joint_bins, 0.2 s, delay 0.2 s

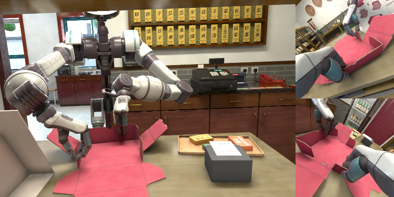R joints 90 21 -65 44 102 -81 -74, 867 -122 56, -9 0 -100, -2 100 0, 0, tips 22 46 152, 30 65 154, 6 66 153. L joints 60 36 -58 120 15 -85 61, 653 51 46, 11 -1 -99, -99 5 -11, 0, tips 22 -49 153, 29 -67 154, 5 -66 152. Torso joints 498. Base. Camera 1620 1 386, -96 18 -19, 19 98 -4

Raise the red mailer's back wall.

122 143 129 162 122 142 140 1 128 128 128 128 128 128 128 128 128 128 128 128 128 128 128 128 0 128 128 128 128 128 128 128 128 128 128 128 128 128
